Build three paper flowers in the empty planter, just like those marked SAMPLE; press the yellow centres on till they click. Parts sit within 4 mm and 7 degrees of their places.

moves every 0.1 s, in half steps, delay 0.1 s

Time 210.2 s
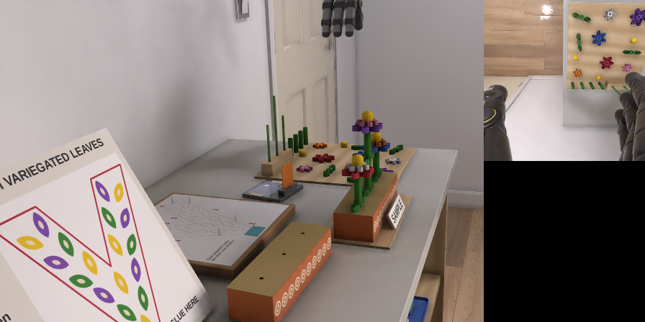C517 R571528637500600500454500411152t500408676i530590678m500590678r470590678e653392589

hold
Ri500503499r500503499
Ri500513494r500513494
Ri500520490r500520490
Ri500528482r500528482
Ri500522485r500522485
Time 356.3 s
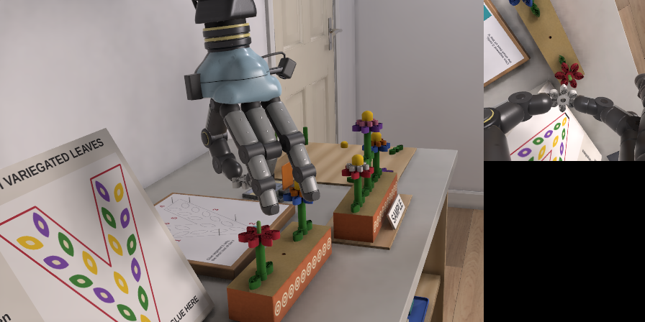C517 R499565432505600496554494416026t500472658i530601673m500521661r470600674e573458512

R501516502
R503504501
hold
hold
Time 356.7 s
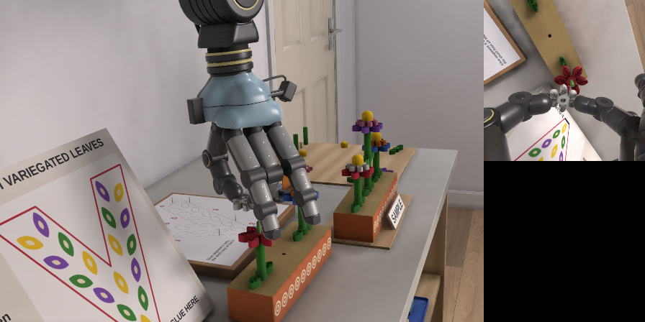C517 R499569432504600495555494416026t500472658i530601673m500521661r470600674e572458512

R511506496
R522516489500498500500
R523520489
R515518494
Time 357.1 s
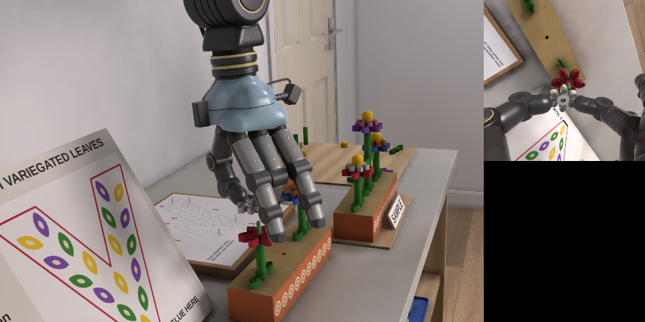C517 R501571431504600495555494417026t500472658i530601673m500521661r470600674e573458512

R506510498
hold
hold
hold
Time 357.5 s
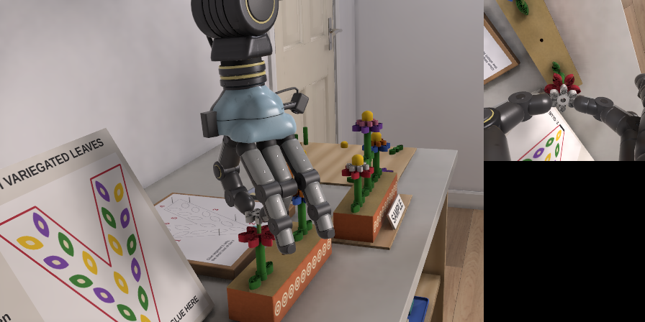C517 R502573431504600495555494417026t500472658i530601673m500521661r470600674e573458511

hold
R502502499
R502504499
R502506499
R500508500
R501510502
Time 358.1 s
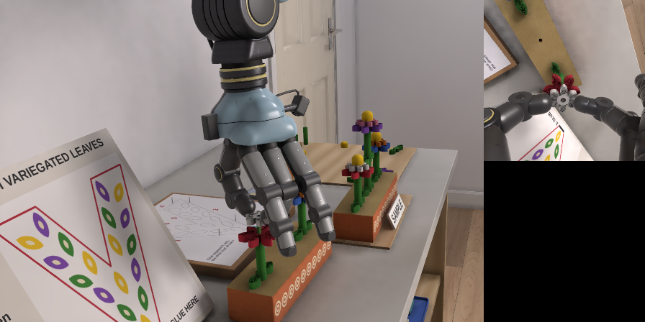C517 R503574430504600495555494417026t500472658i530601673m500521661r470600674e572459511

R501510502
R501508502
R500508500
R500510500
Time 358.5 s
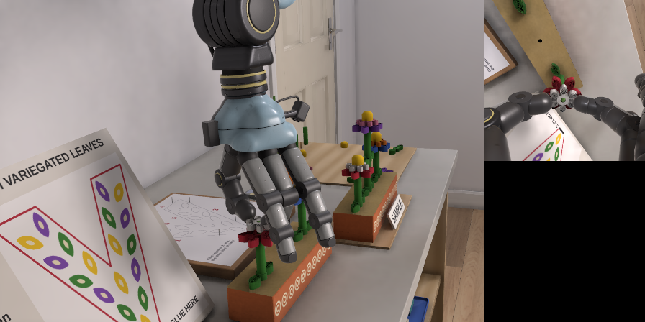C517 R503576430504600495555494417026t500472658i530601673m500521661r470600674e572460511

R500510500
hold
hold
hold
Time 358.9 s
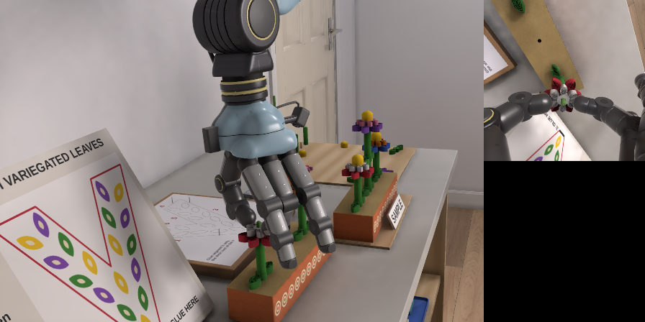C517 R503578430504600495555494417026t500472658i530601673m500521661r470600674e572461511

R502500499t500502499m500496498
Rt500500501m500499500
R500502500t500499500m500501500
hold
R501500502t500498500m500502500
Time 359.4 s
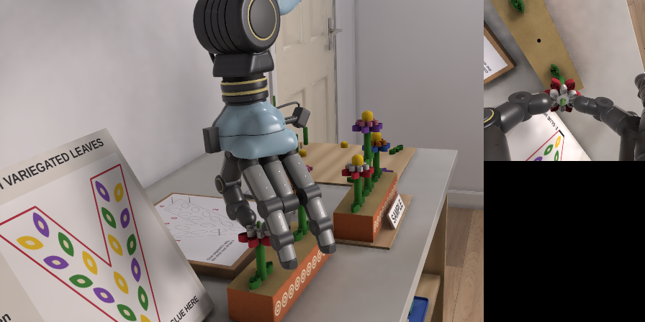C517 R503578430504600495555494417027t500472659i530601673m500522661r470600674e572461510

R501496502t500498500m500502500
R501480502t500497500i500503498m500504500r500503498
R501462504t500499499i500513492m500504499r500513492
R502444516t500501499i500518489r500518488
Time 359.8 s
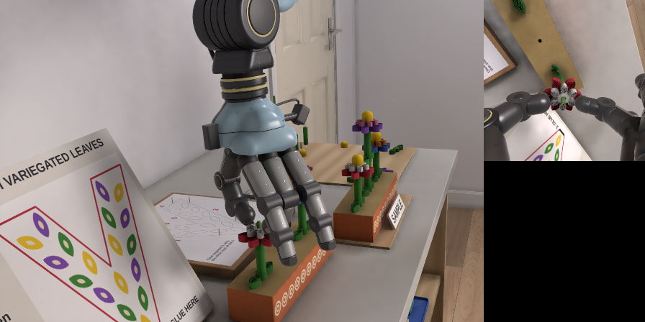C517 R503574431503600495555494417032t500470658i530604671m500525661r470603672e573458511

R505438539i500517488r500518488e509454539
R506444571500502500500i500511491r500513491e510444563
R508458598t500501500
R511476612500502500500r500504497
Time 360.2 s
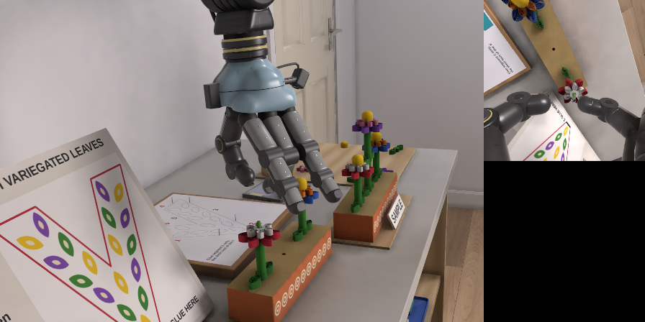C517 R504564443503600495555494416032t500471657i530618663m500527660r470623658e575447523

R512488613499502498500i500505496
R512496613501502497500
R511498616501502497500
R511502616i500504496
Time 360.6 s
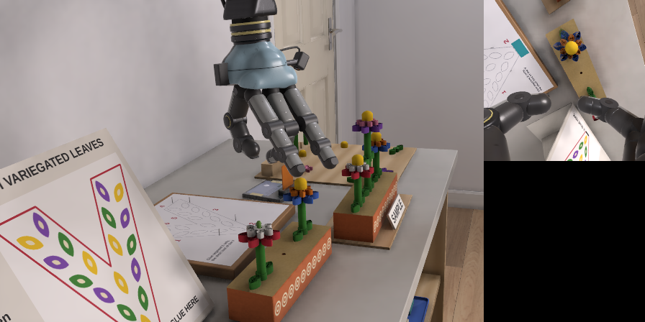C517 R507562467503600495554494416032t500471658i530622660m500527660r470624657e579437539

R511502616500504500500i500503497
R510502614
R512502613i500505496
R510502614501502497500
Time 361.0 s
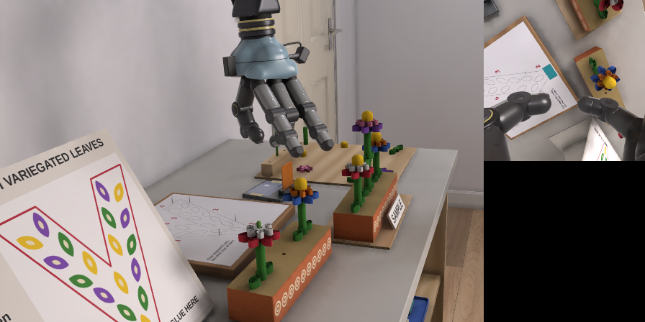C517 R509563490502600495552494415032t500471658i530622660m500527660r470624657e583431554

R511502616i500503497
R513502615
R517502614500502500500
R521504614
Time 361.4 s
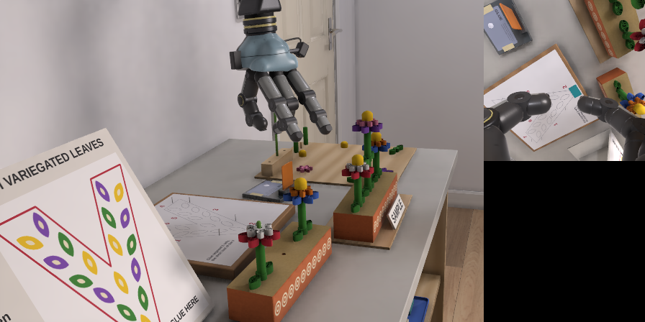C517 R512563514503600495551494414032t500471658i530625657m500527660r470624657e589427567

R525502613500502500500
R528502611
R534502609502504499500
R536502608
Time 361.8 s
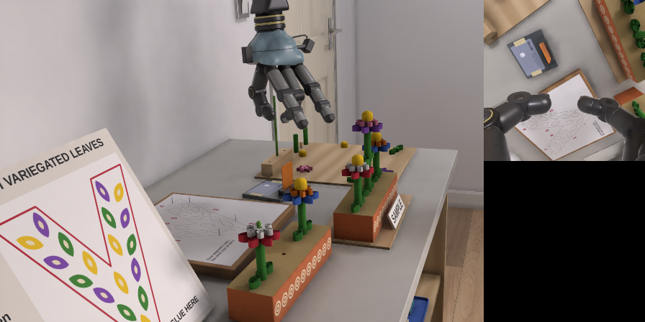C517 R517564537503600495550494414032t500471658i530625657m500527660r470624657e597422580

R542502606
R546504607499502498500
R549502603
R551502603500502500500
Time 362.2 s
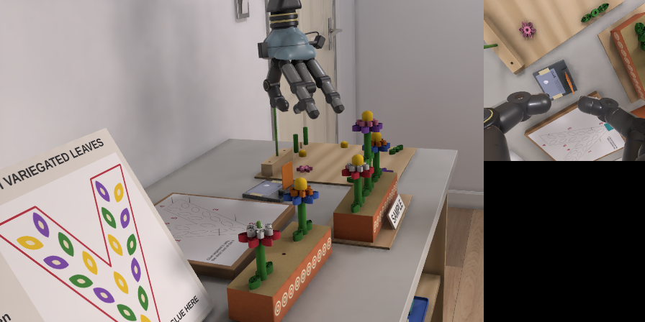C517 R527565559503600495549494413032t500471658i530625657m500527660r470624657e606418591

R555502601500502500500e551486553
R556502600
R556502600499502498500
R554502599502504499500
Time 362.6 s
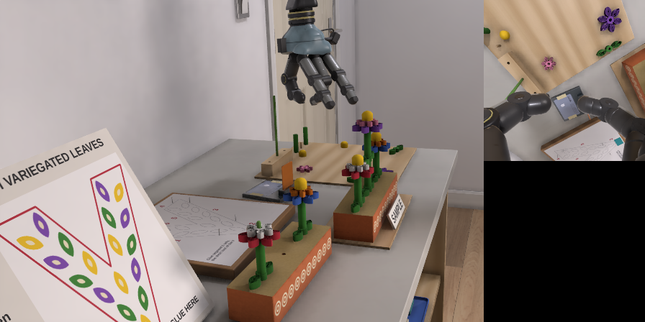C517 R538565580503600495548494412032t500471658i530625657m500527660r470624657e617415601

R554504599
R555504601500502500500
R556506600499502498500
R555512601
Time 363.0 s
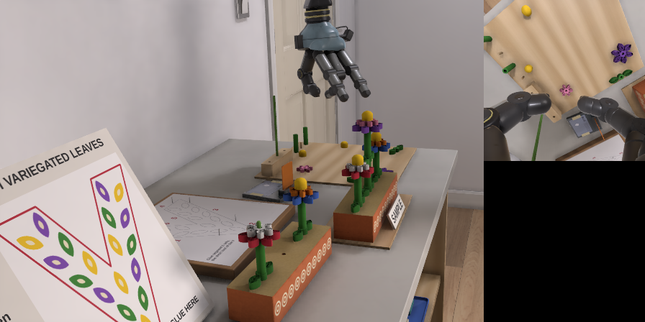C517 R550566600503600495546494412032t500471658i530625657m500527660r470624657e628414610

R552524595500502500500
R550542590500502500500
R547560582502504499500
R537580567
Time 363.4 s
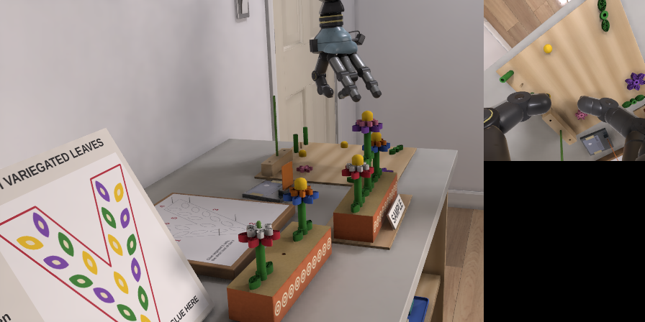C517 R560574619503600494545494411032t500471658i530625657m500527660r470624657e634417619

R528594549
R519602531500502500500
R511598517
R503578507
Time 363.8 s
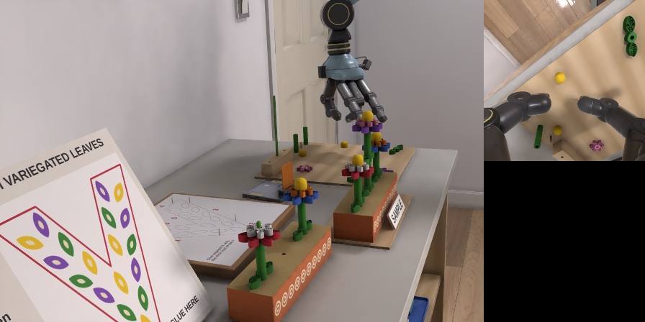C517 R565594627503600494544493410032t500471658i530625657m500527660r470624657e628430628

R501554502503502501500
R500528500
hold
hold
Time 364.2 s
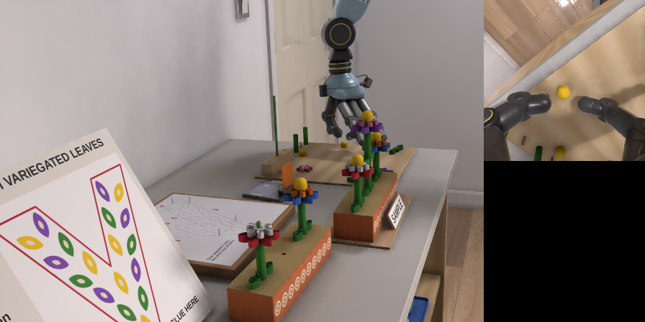C517 R565602627503600495543494410032t500471658i530625657m500527660r470624657e623434629

hold
R502520499t500503500m500497500
R502540499t500505500m500495500
R502534499
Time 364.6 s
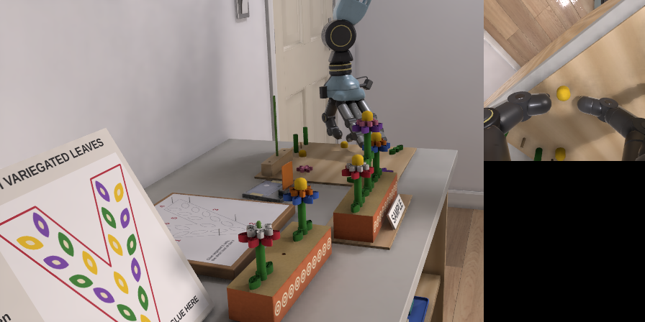C517 R565606627503600495543494410028t500473658i530625657m500525660r470624657e621437629

R499512498m500495500
Rt500503500m500495500
Rm500495500
Rt500503500m500495500
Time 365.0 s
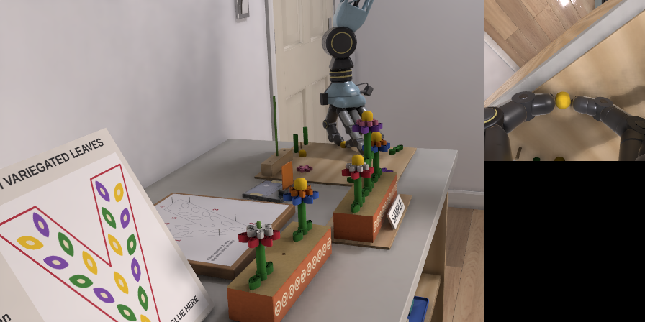C517 R565607627503600495543494410019t500477658i530625657m500519660r470624657e620438629

Rt500504500m500495500
Rt500499500m500499500
Rt500501499i500497503m500497498r500499501
R500498500t500501498i500493506m500496497r500494505
R500482500t500504498i500493506m500494497r500491507
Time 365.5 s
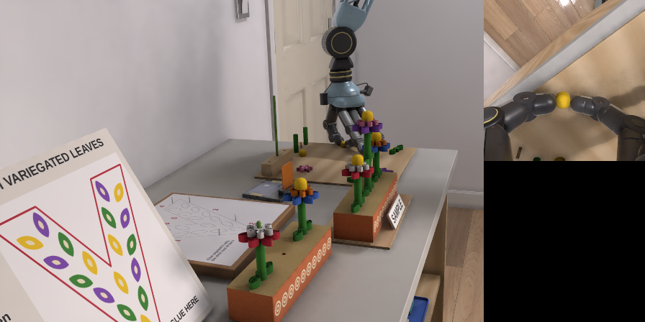C517 R565607627503600495543494410016t500477658i530624658m500517660r470624658e620437629

R500458500500498500500i500492506m500495498r500491507
R497428499t500503499i500492506r500492506
R494406491500496500500i500492506r500492505
R488392481500496500500i500492505r500492505
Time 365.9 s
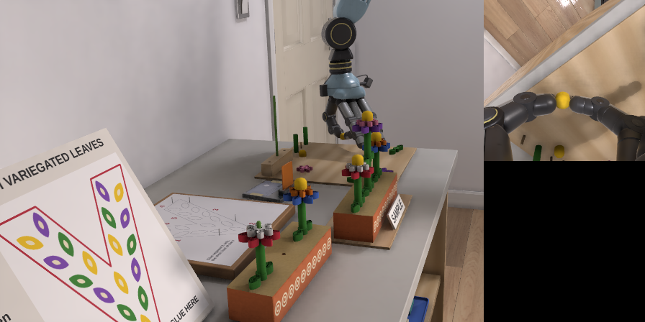C517 R565597627502600495544495410015t500478658i530614665m500516660r470613666e627429627

R481392469499496498500i500492505r500492505
R470404450499496498500i500493504r500492505
R460418432497494499500i500493504r500493504
R452438416
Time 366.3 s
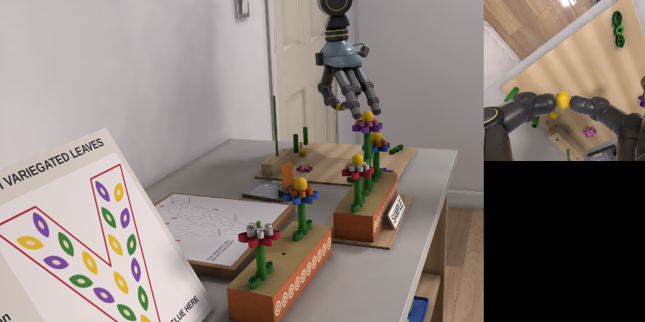C517 R560576619503600496547495412015t500478658i530605671m500516660r470604672e632417618

R447456409499496498500
R442476400499496498500
R439488399500496500500
R441494399500496500500
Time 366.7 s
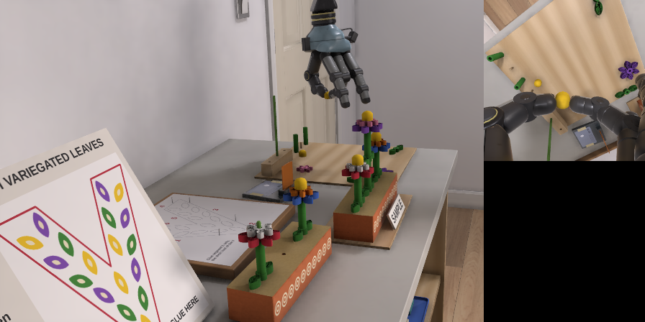C517 R549567600503600495549494413015t500478658i530601673m500516660r470601674e625415609

R441496399500494500500
R441498399
R441498399498496501500
R441498399498496501500
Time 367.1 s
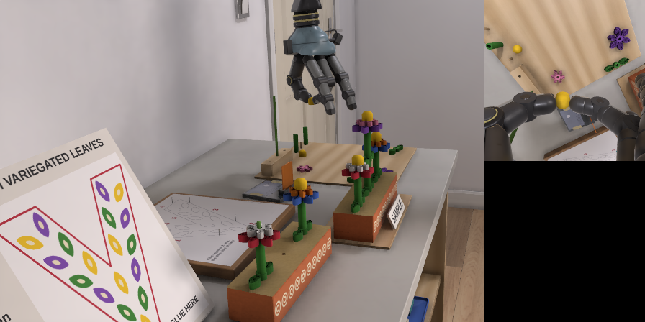C517 R536567579504600496552494415015t500478658i530601673m500516660r470601674e613418600

R441496399499494503500
R442498396
R447498396500496500500
R450496395500496500500
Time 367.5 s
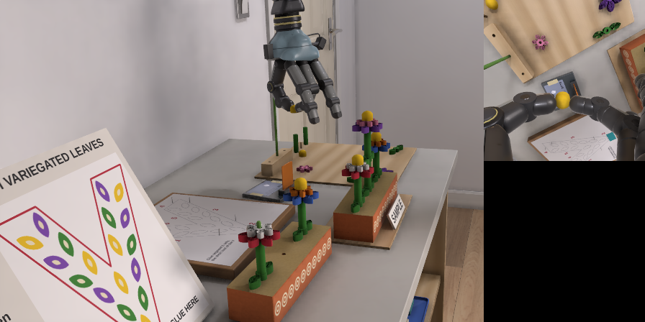C517 R524566558503600495554494416015t500478658i530601673m500516660r470601674e602422590

R453496392501494502500
R459496389
R461498389498496501500
R467498388498496501500
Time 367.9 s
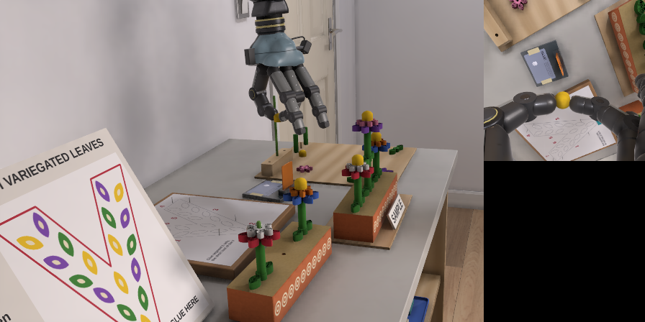C517 R515565535504600496557495418015t500478658i530601673m500516660r470601674e592426578

R472498389500496500500
R476496385501496502500
R478498384501496502500
R483496384499494503500
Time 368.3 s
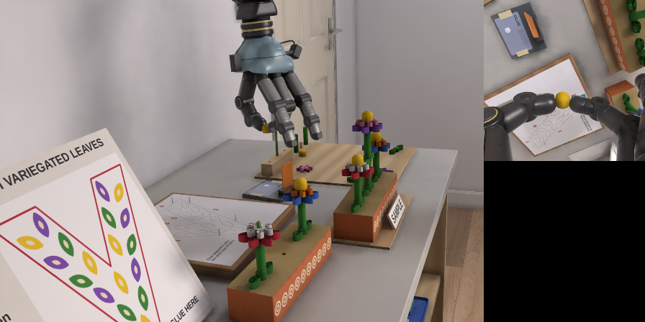C517 R509565512504600496559494420015t500478658i530601673m500516660r470601674e585431565

R487496385498494501500
R487496385
R486498383500496500500
R486498383500496500500
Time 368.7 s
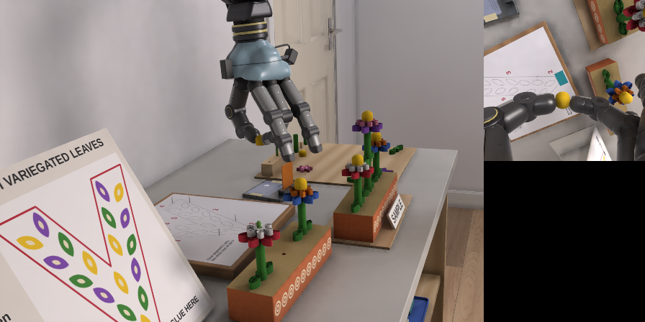C517 R506564488504600496562494422015t500478658i530601673m500516660r470601674e579436550

R486498383499496503500
R487498385499496503500
R486496383500494500500
R486500383500494500500e480550422
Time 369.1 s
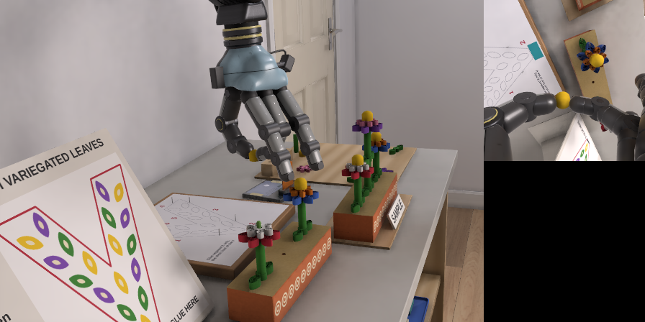C517 R503564464504600496564494424015t500478658i530601673m500516660r470601674e575444534

R486504383e484554420
R489514390499496503500
R489522399499496503500
R492534430499496503500
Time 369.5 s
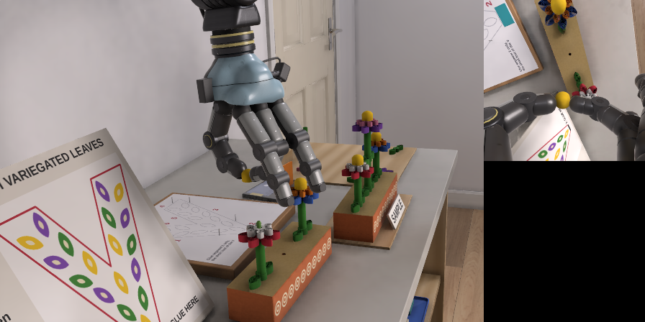C517 R500566440504600496567494426015t500478658i530601673m500516660r470601674e572456518

R496536463498496501500
R497522488
R499506496
R502500499501500502500
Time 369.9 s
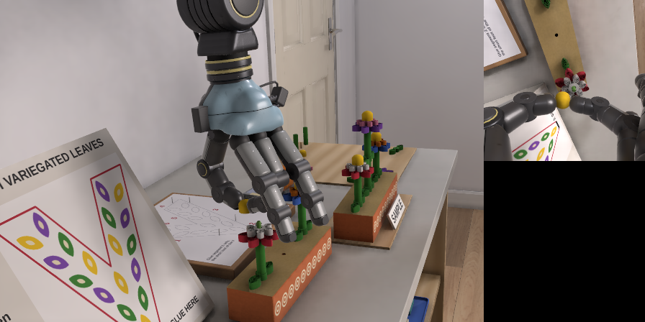C517 R498571433505600496568494427015t500478658i530601673m500516660r470601674e571461513

hold
R503500501
R512502497
R523506493
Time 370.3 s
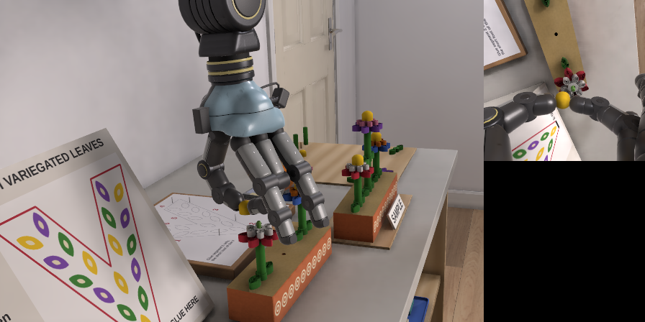C517 R499571432504600496568494427015t500478658i530601673m500516660r470601674e571461513

R524508491
R515506494
R506504498
hold
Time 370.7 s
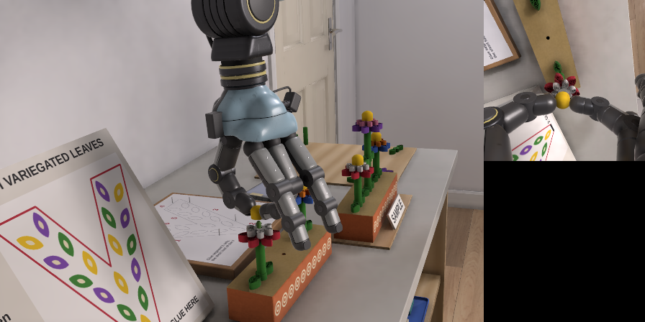C517 R503573431504600496568495427015t500478658i530601673m500516660r470601674e572459513

hold
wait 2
R501502502
R500504500
R498508501
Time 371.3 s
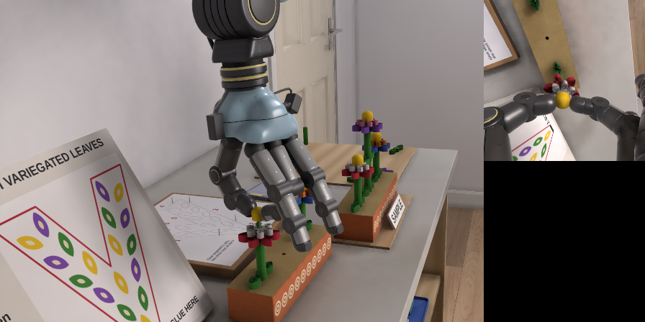C517 R503574431504600496568494427015t500478658i530601673m500516660r470601674e572460513

R500508500
R501508502
R501508502
R500508500
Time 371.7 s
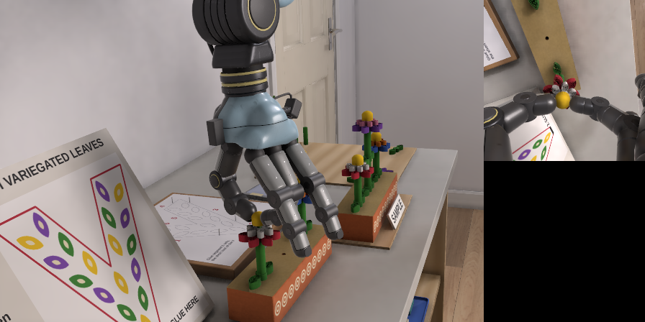C517 R503575431504600496568494427015t500478658i530601673m500516660r470601674e571461512

R500508500
hold
hold
R500500500
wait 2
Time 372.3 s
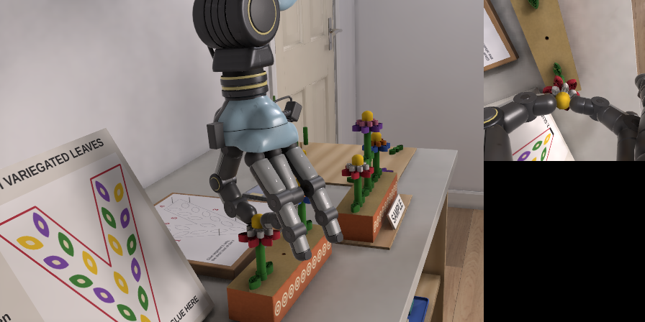C517 R503576431504600496568494427015t500478657i530601673m500516660r470601674e571461512

R501500502
hold
hold
R500502500
R500506500t500507497i500502499m500490496r500503498
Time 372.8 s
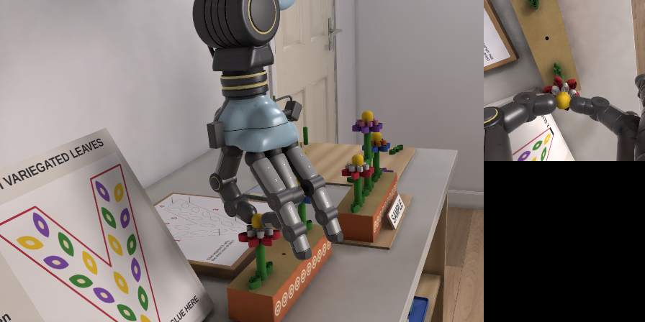C517 R503576431504600496568494427015t500478657i530601673m500516660r470601674e571461512

R500510500t500512494m500481490
R501514502t500516491i500499500m500475485r500500499
R501518502i500496502r500496502
R501520502t500516492i500495503r500494503
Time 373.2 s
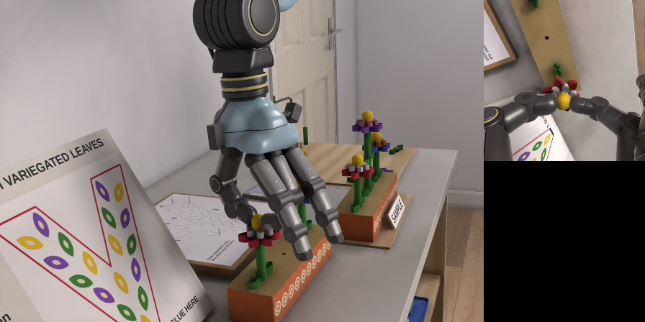C517 R503577431504600496568495427013t500479656i530601673m500516659r470602672e571461512

R500522500i500495502r500495503
R503522501i500496502r500496502
R503522501
hold
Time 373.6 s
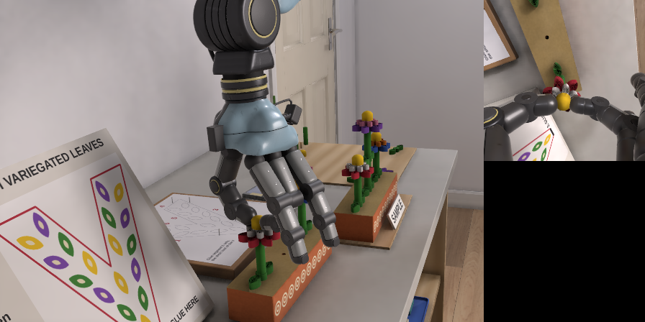C517 R503577431503600496568495427013t500479656i530596676m500516658r470596675e571462512

R501514502
R503508501
R503502501
R503498501
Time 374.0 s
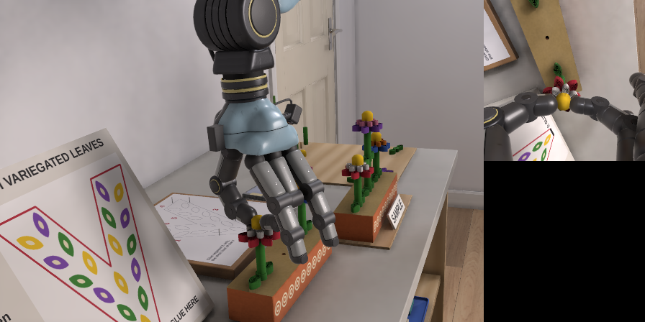C517 R503577431504600496568495427013t500479656i530595676m500516659r470596676e571461512

R500498500i500499500m500474485r500499501
R500498500
hold
hold
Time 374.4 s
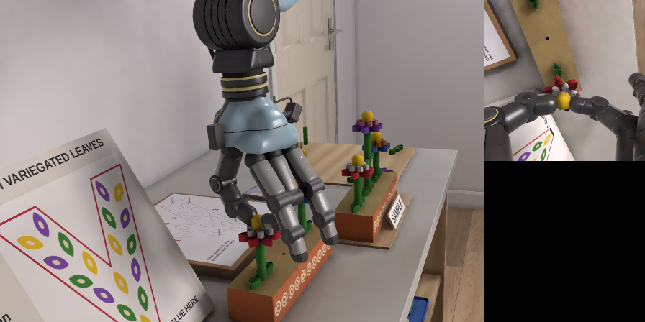C517 R503576431504600496568495427012t500479657i530594676m500515659r470595676e571461512

Rt500508496m500486493
R500498500t500500499m500499500
Rt500499500m500501500
hold
Rt500499500m500500499
Rm500500499
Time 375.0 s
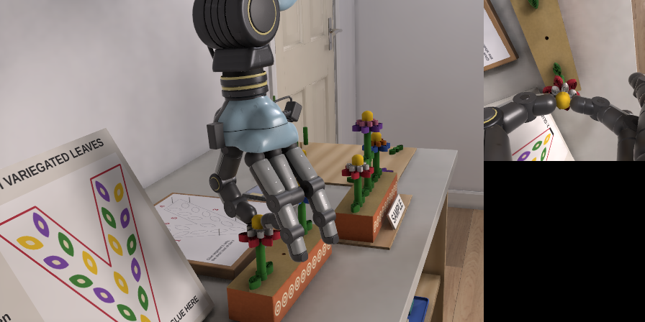C517 R503576431504600496568494427017t500477657i530594676m500518660r470595677e571461512

Rt500495500i500502499m500504500r500502499
R501496502t500494500i500515492m500507500r500516491
R501480502500506500500i500520489m500507500r500519489
R501458504500514500500t500499500i500517490m500504500r500519488
R501428514500524500500t500501501i500515490m500501501r500515489
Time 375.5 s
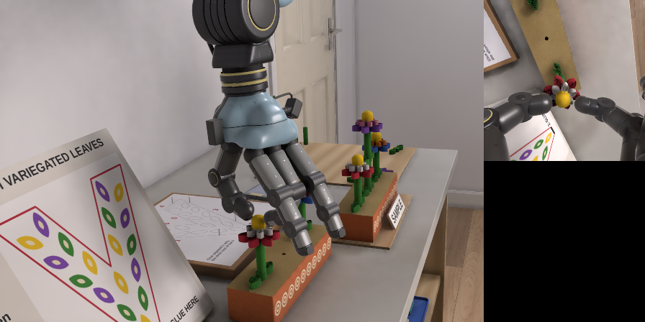C517 R503572431504600496565494424029t500472657i530612667m500524660r470612667e572458513

R505410530500530500500t500502501i500512491r500512491
R507412557500532500500i500509493m500499500
R513428583499532498500i500504496r500504496
R513458604501534497500i500502498r500501499
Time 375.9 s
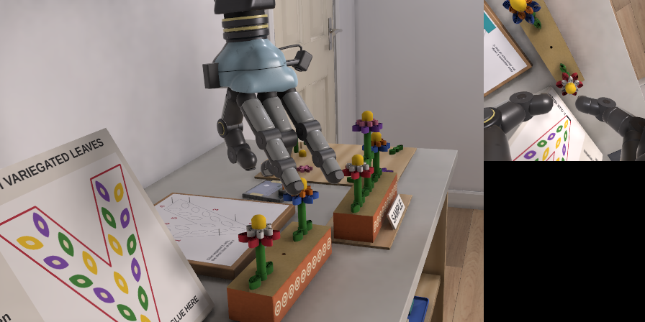C517 R504556441502600495547494412026t500474658i530624658m500524660r470624658e578443521

R517484614501534497500
R518508618501534497500i500504496
R516518618499532498500
R518524618500532500500
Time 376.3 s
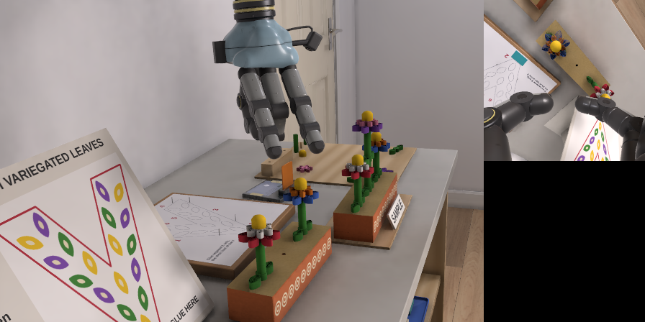C517 R508555465501600494524494403026t500474658i530622660m500524660r470625657e584431535

R521526614502532499500i500503497
R527526612502532499500
R533526612501532497500
R539526611499534498500i500503497
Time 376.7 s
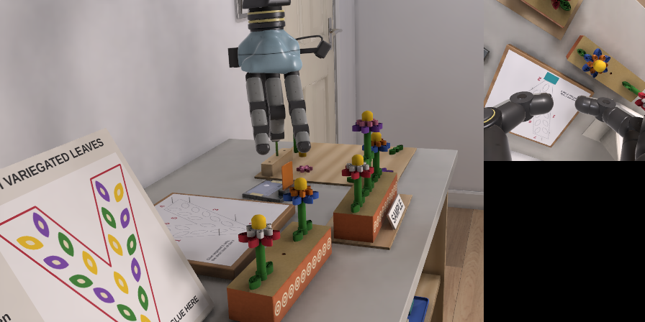C517 R513561488500600494501494400026t500474658i530621661m500524660r470624657e589423546

R546526607500534500500
R553528604502534499500
R558528600502532499500i500503497
R564526597500532500500
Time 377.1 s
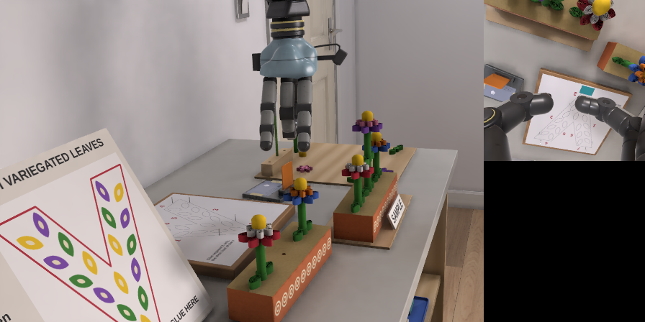C517 R524567510499600494477494403026t500474658i530620662m500524660r470624657e596416554

R569526593500532500500i500503497
R575526589502532499500i500503497
R577526586501534497500i500503497
R578526585501534497500i500503497
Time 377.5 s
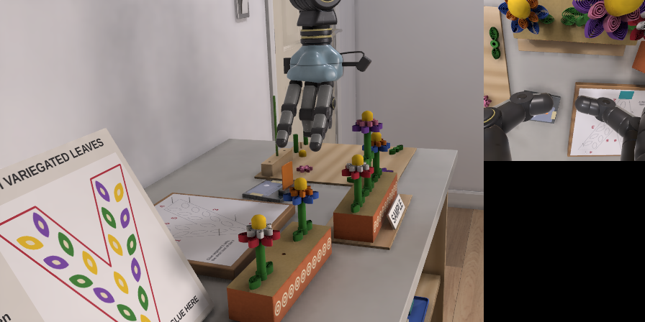C517 R539573528497600495454494411026t500474658i530617663m500524660r470624657e603410559

R579526587500532500500
R578532583502532499500
R574538580502532499500
R566552569502532499500i500506495
